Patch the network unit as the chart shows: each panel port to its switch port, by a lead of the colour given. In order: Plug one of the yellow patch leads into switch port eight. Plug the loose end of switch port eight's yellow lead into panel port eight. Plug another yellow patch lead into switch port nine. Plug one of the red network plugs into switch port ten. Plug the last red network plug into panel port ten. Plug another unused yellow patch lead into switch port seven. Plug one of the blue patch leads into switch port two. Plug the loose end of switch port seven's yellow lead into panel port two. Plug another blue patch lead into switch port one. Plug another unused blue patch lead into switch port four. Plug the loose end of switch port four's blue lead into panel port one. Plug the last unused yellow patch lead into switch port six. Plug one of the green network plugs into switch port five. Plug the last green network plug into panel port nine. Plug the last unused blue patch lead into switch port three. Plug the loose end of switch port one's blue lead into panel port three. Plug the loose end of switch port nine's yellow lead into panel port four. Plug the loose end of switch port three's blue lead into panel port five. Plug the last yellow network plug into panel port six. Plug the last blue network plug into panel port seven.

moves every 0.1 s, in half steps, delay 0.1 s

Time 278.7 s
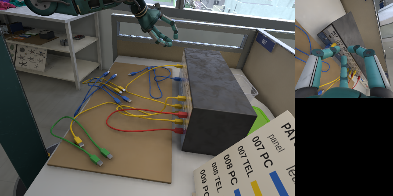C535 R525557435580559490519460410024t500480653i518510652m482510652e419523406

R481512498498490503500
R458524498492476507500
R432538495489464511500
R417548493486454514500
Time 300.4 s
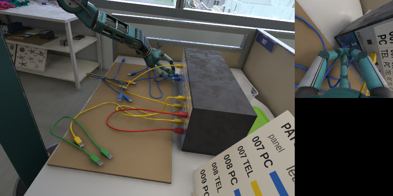C535 R533598445582557491519458411000t500493652i505503651m490506652e440521414

hold
hold
R516498500t500504498i498499498m506496497
R504502501t500501499i501500500m504498498
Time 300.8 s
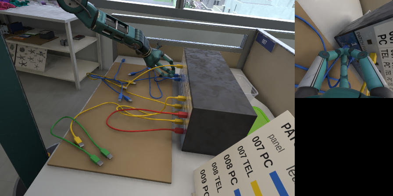C535 R533598445582557491519459411000t500493652i505503651m490506652e440521414

R503508500500502497500t500492500i509505501m497502500
R502510497500504500500t500500501i501500502m499500500
Rt500499501
R500504500500500500500t500499501i497498501m499500501
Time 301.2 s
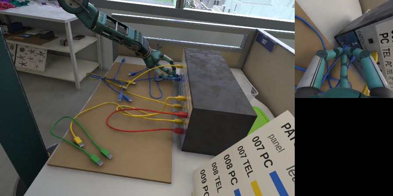C535 R533599444582556490517458411007t500489653i509505652m488507652e439521414

Rt500504498i496498497m504498498
R503504500t500507497i492496495m508495496
hold
hold
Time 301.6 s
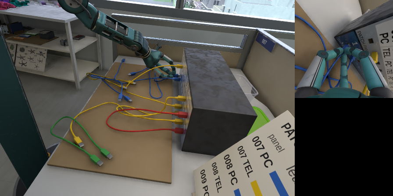C535 R533599445583555490517458411005t500490652i509505653m489506652e439521414

hold
R501504498
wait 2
R502500501500500500500
hold
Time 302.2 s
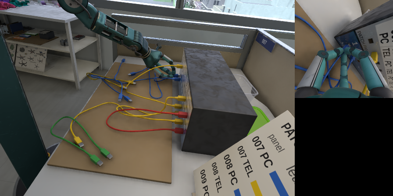C535 R533599445583555490517458411005t500490653i508505652m489506652e439521414

hold
R501502498
R500500500
hold
